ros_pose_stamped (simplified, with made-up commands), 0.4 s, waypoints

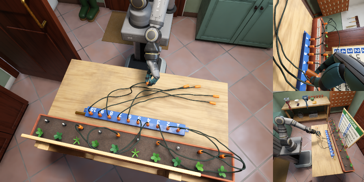R 499 125 162, 39 -38 -84, 76 65 5, 2, tips 14 30 104, 13 50 105, 6 38 53. Base. Camera 871 182 892, -40 -13 -91, -21 98 -4
pose: {position: {x: 0.4994, y: 0.1250, z: 0.1622}, orientation: {x: 0.405, y: 0.869, z: -0.095, w: 0.267}}
gripper: {position: 0.0019}
thumb: {thumb_x: 0.0143, thumb_y: 0.0295, thumb_z: 0.1037}
index: {index_x: 0.0131, index_y: 0.0503, index_z: 0.1046}
middle: {middle_x: 0.0056, middle_y: 0.0377, middle_z: 0.0527}
base: {forward: 0.0000, left: 0.0000, turn_left: 0.000}

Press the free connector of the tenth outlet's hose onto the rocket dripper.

pose: {position: {x: 0.5542, y: 0.0628, z: 0.1836}, orientation: {x: 0.332, y: 0.836, z: -0.154, w: 0.409}}
gripper: {position: 0.0000}
thumb: {thumb_x: 0.0163, thumb_y: 0.0483, thumb_z: 0.0968}
index: {index_x: 0.0168, index_y: 0.0313, index_z: 0.0967}
base: {forward: 0.0001, left: 0.0002, turn_left: 0.000}
